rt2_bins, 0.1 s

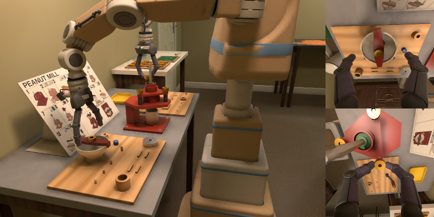R 392 -44 214, 0 0 -100, 99 -16 0, 20, tips 0 -18 146, 0 19 146. L 480 322 114, -11 0 -99, -1 -100 0, 121, tips 0 69 146, 0 -68 147. Base. Camera 65 969 478, 23 -90 -37, -97 -24 -2

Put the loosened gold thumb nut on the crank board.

0 128 123 130 128 128 124 243 128 128 128 128 128 128 127 125 133 128 128 123 50 128 128 128 128 130 128 128 128 128
